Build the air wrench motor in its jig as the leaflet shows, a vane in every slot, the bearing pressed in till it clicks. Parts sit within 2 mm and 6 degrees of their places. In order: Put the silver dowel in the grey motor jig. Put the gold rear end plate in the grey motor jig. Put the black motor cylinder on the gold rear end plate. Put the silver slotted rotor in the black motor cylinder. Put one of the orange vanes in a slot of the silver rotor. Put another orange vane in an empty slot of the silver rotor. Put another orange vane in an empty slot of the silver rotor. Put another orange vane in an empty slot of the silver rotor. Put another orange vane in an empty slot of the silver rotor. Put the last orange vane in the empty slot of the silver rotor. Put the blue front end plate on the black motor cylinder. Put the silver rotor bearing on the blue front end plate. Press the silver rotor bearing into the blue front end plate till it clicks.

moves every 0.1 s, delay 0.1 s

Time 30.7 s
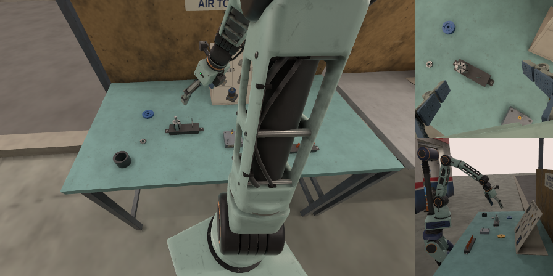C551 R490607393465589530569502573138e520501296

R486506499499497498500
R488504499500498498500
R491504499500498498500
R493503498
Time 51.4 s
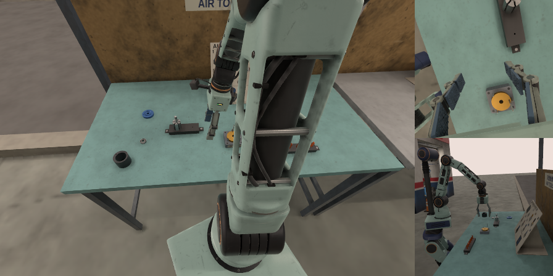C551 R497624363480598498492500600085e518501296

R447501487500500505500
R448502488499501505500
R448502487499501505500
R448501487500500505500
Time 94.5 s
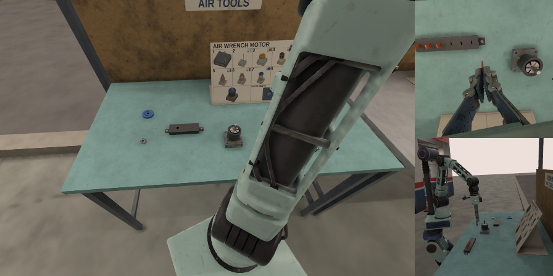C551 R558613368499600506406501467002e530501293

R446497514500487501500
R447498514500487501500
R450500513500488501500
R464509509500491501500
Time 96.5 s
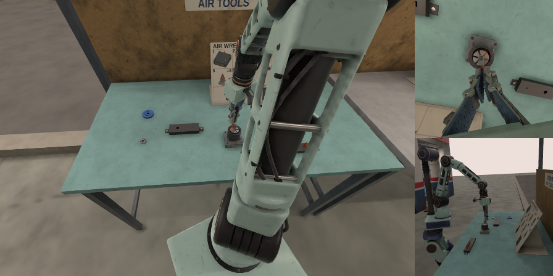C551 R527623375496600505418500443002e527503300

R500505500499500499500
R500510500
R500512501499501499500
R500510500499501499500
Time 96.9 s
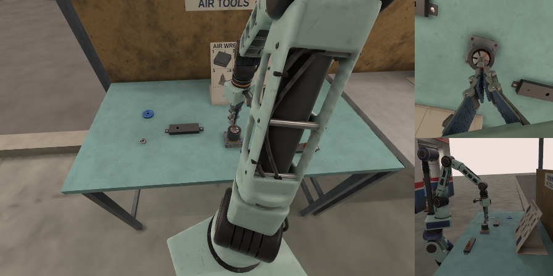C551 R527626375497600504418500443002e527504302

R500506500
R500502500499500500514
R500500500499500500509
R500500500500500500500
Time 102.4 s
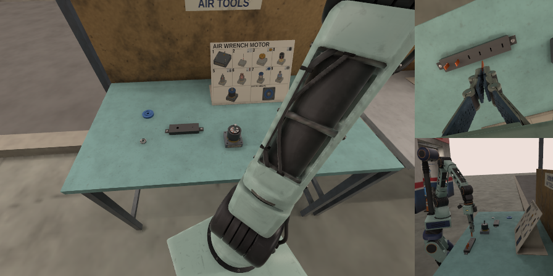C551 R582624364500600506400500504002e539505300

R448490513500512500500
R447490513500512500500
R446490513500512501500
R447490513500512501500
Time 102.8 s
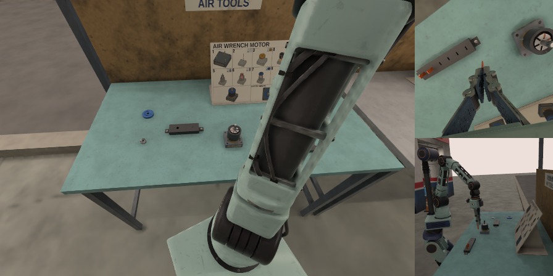C551 R559619370502600506403501522002e529502297

R448491513500512501500
R450492512500511501500
R461499510500509501500
R476505506500506501500
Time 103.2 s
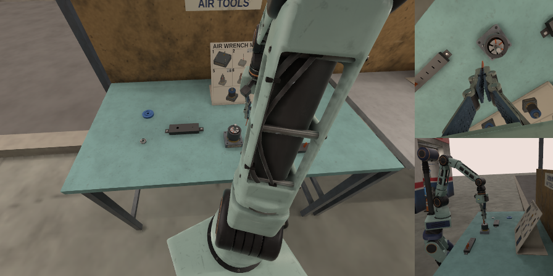C551 R537615375503600505408501538002e524502297

R488506504
R496502501
hold
hold
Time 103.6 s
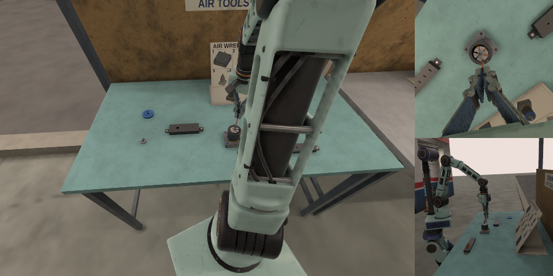C551 R532617377503600505409500542002e523502298

hold
R500507499
R499512497
R499512498
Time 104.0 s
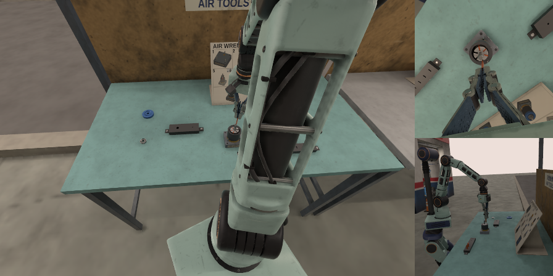C551 R532618376502600505409500542002e524502299

R500508499
R500506500
R500505500
R500504500
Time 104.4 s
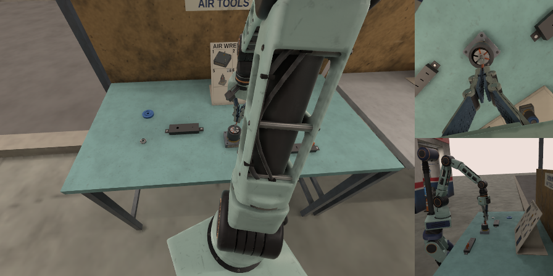C551 R532623376502600505409500542002e524503301

hold
hold
hold
R500504500500501500500
R500509500499501501500
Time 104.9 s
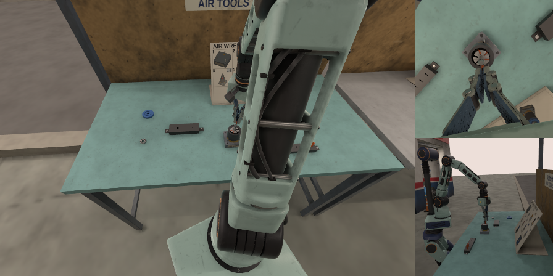C551 R532623376502600505409500542002e524503301

R500512500498501501500
R500511500
R500506500
R500502500500500500514
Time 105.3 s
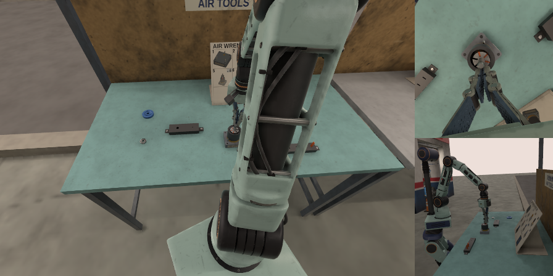C551 R532628376502600503410500543002e524504305

R500500500500500500509
R500500500
hold
hold
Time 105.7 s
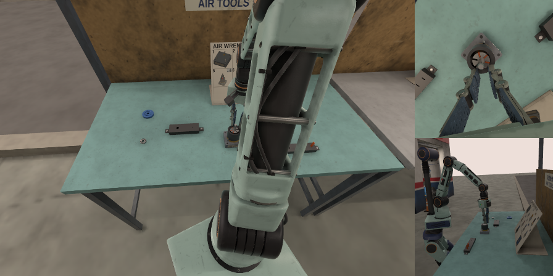C551 R532628376502600503410500543020e524505305

hold
hold
hold
hold
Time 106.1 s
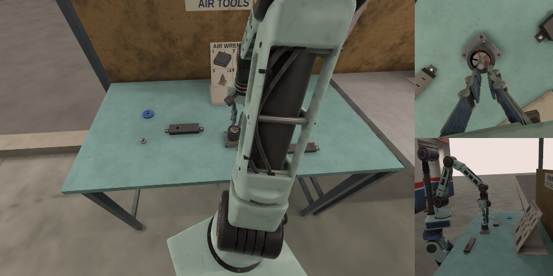C551 R532628376502600503410500543015e524505305

hold
R500489500
R502479500500500500509
R513479497500498500500
R527487494500495500500
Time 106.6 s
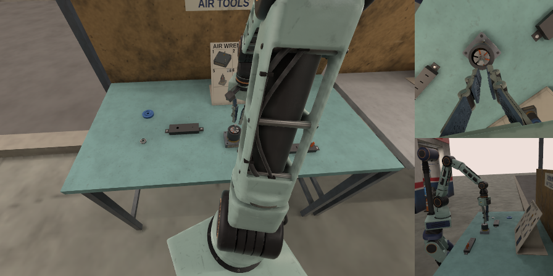C551 R535622375502600504409500542021e525503301

R539497493500492500500
R546504491500490500500
R549508491500490500500
R549508490500490499500
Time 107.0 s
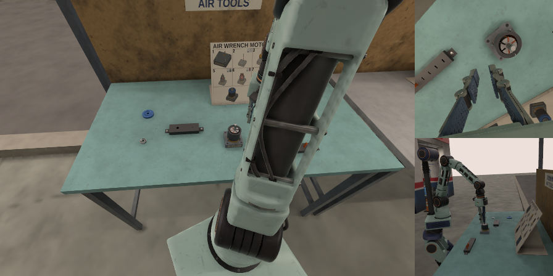C551 R553622372501600504404499529024e530503301

R548508490501490499500
R549508490501490499500
R549507490501490499500e523506504
R549508490500490499500
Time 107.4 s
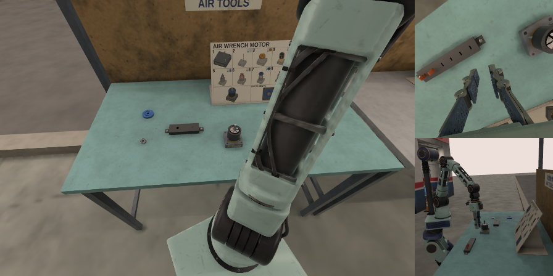C551 R575626367500600505401500514024e538505302

R549507490500490500500
R548508490501490500500
R547509490501490499500
R544510491501491499500
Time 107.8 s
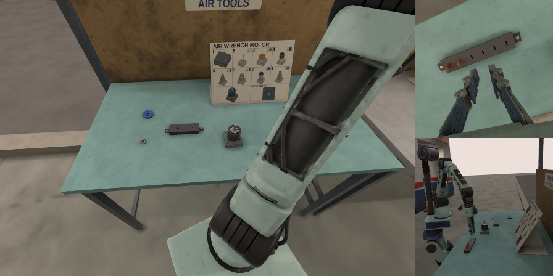C551 R596629363499600506400499499024e550510305

R530515495500494499500
R515518497500497499500
R505512499
R501503500
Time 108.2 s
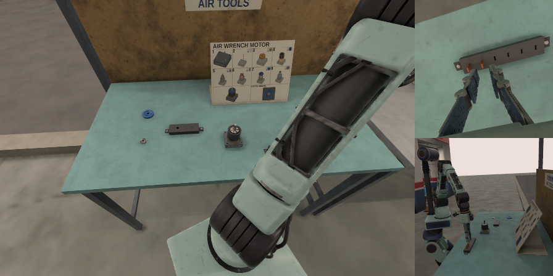C551 R605635361499600506400499492024e556514307

hold
hold
R500505500
R500509500
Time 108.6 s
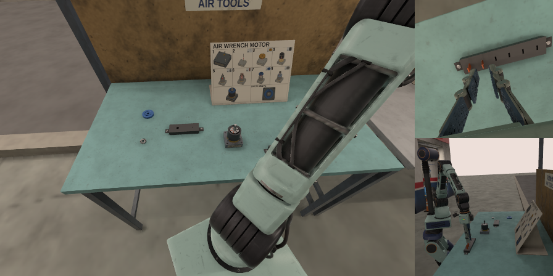C551 R605636362500600506400500493024e556514307

R500510500
R499509500
hold
hold
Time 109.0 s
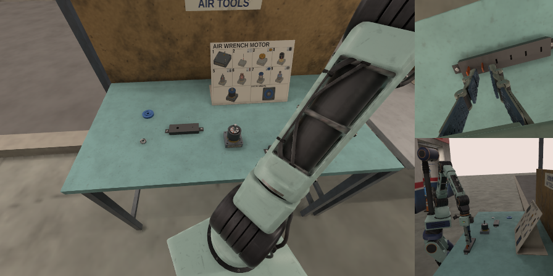C551 R605640361499600506400500493024e558515309

hold
R500500500500500500476
hold
hold
hold
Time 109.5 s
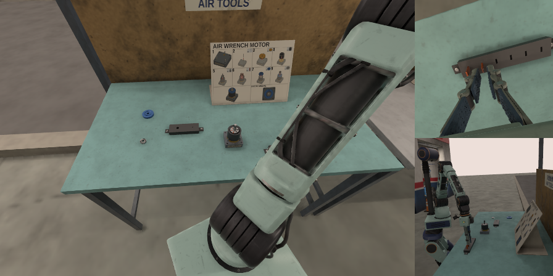C551 R605640361500600506400500493010e557515309

hold
hold
hold
hold
R500490500
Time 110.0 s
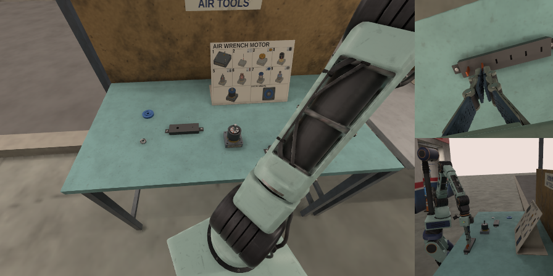C551 R605640361500600506400500493002e557515309

R500479501
R496473501500503500500
R489473501500507500500
R475477503500515500500
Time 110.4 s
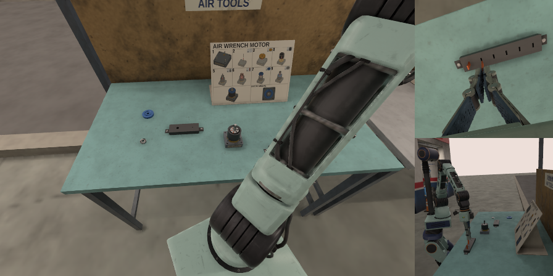C551 R603629362500600506400500498002e552511305

R463482506500524501500
R456487507499528501500
R453490507499530501500
R451492507499532500500
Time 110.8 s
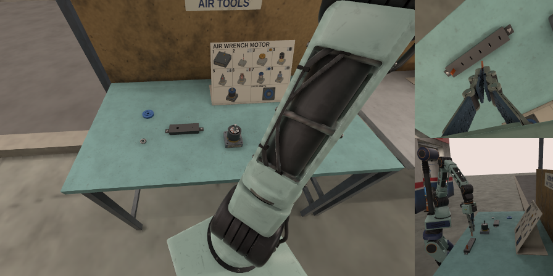C551 R587623364502600506405500531002e542507302

R450492508500532500500
R451492508500532501500
R450491508500533501500
R451491507500532501500
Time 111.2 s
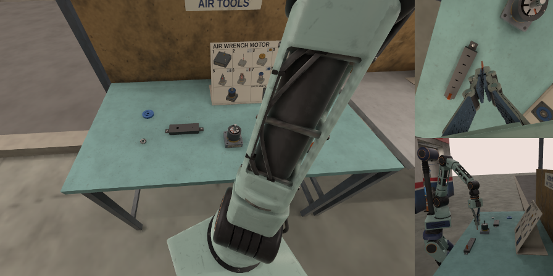C551 R563619368505600504435500576002e529502298

R451492507500532501500
R452492507500532501500
R455493507500530501500
R464499506500523501500
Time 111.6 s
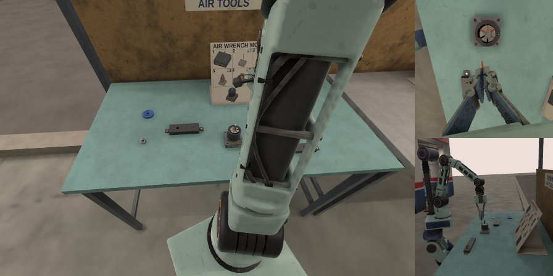C551 R542615371507600502477500597002e522501296

R476506503500515501500
R490507502500508501500
hold
R500500500
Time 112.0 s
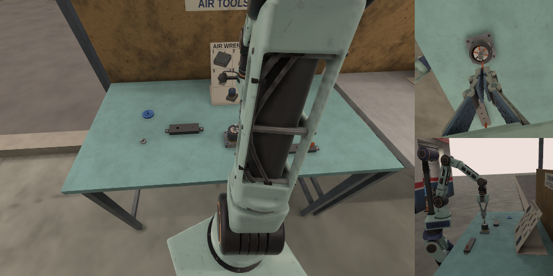C551 R536617372506600500492500600002e521502298

hold
hold
hold
R498507500
R497512500
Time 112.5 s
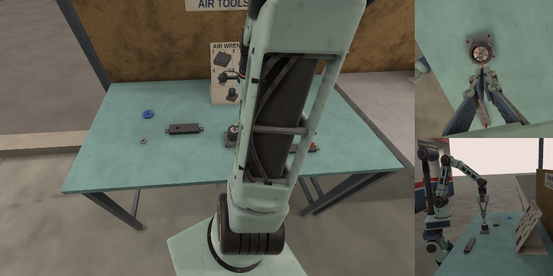C551 R536618372506600501492500600002e521502298

R498511500
R500508500
R500507500
R500506500
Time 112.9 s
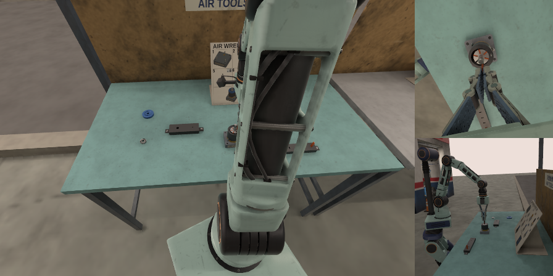C551 R535622372506600500492500600002e521503301

hold
hold
hold
R500505500500500501500
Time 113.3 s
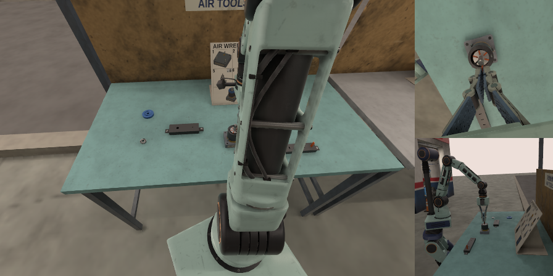C551 R535623372506600501492500600002e521503301

R501510500500500502500e506502506
R501511500500500503500
R501511500500501503500
R500511499500501503500
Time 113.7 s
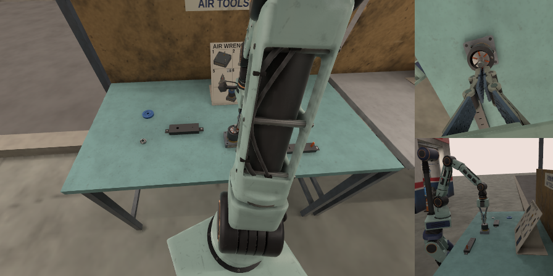C551 R535628372502600500492500600002e523504304

R501510500
R501505500500500501500
R500502500500500501514
R500500500500500500509
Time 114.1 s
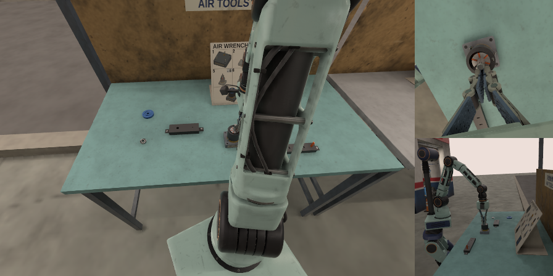C551 R535631372500600500493500600002e524505305

hold
hold
hold
hold
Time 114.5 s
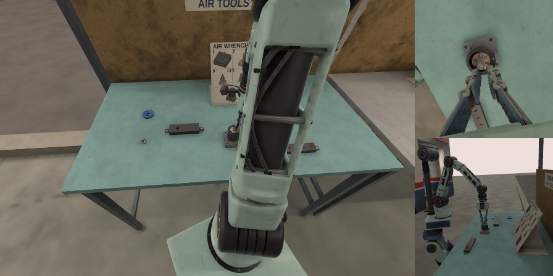C551 R535631372500600500493500600015e524505305

R499488500
R501477500500501500509
R509474498500505500500
R520479496500511500500
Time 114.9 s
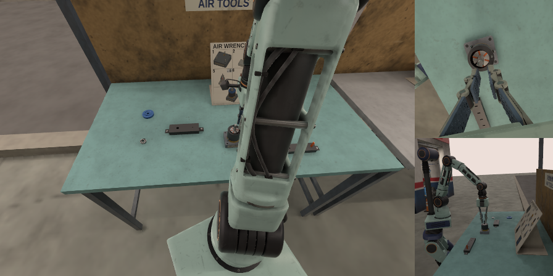C551 R536624372500600500494500600023e523503302

R535491495500520499500
R548503492499527499500
R554509491499531499500
R555509491499531499500
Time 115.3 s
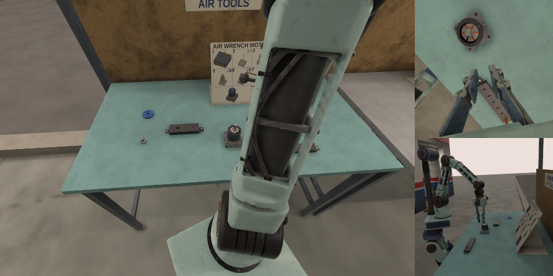C551 R553622369501600499527500596024e525503300

R553507491500530498500
R555508491499531498500
R554508491499531498500
R553508491499531499500
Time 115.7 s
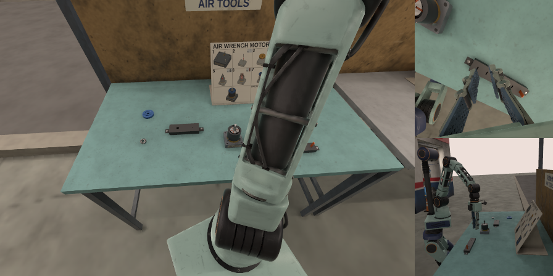C551 R579625364502600497572501569024e533507309

R553508490499531499500
R553508490499530498500
R552509491499530498500e524517517
R549510491499528499500
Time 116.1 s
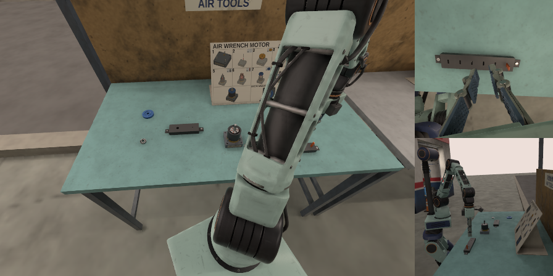C551 R603629360501600494596501528024e543515318

R536515494500520499500
R519519497500511499500
R507513499
R502505500500501499500
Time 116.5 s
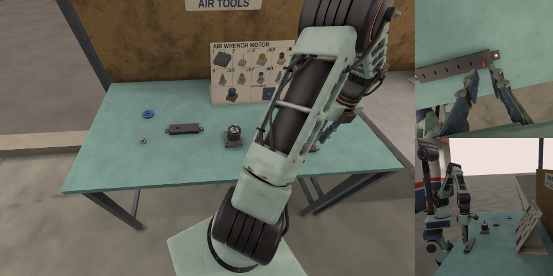C551 R613635358500600493600501508024e549520323

R499500500
hold
hold
R500504500
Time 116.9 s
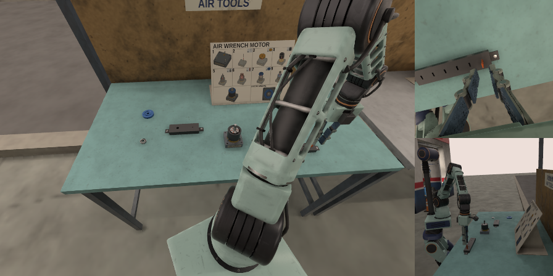C551 R613635358500600494600500507024e549521323

R499509501
R499510501
R500507501
R500504500
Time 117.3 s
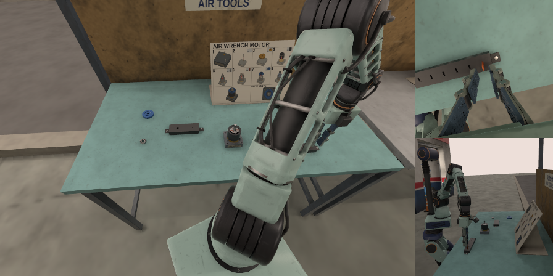C551 R613639359500600494600500507024e550522324

hold
hold
R500500500500500500476
hold
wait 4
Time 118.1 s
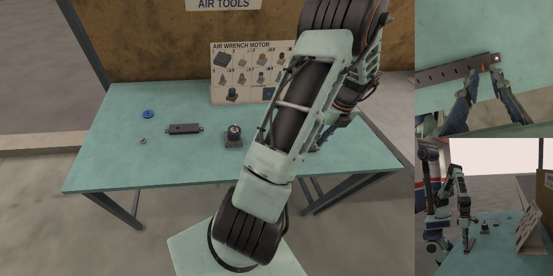C551 R613640359500600494600500507021e550522325

hold
hold
hold
hold
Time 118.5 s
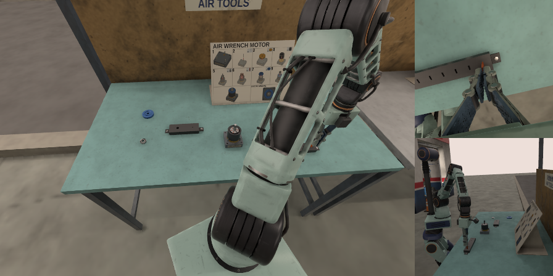C551 R613640359500600494600500507002e550522325

hold
hold
R500490500
R499480500
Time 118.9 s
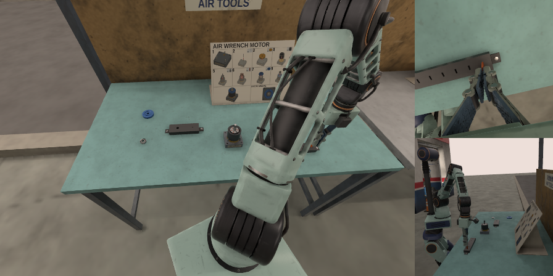C551 R613638359500600494600500507002e550522324

R496473501500499500500
R491473501500498500500
R477476503500496500500
R464482503500493500500
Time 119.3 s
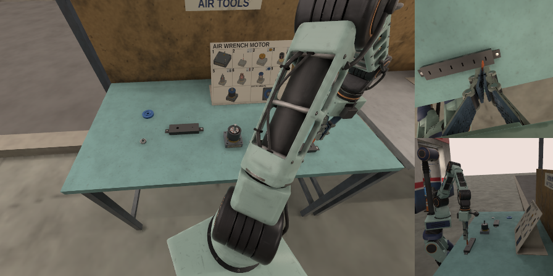C551 R610628359501600494600500510002e546518321

R456488504499491500500
R453491505499491501500
R452493505499491501500
R450493505500491501500
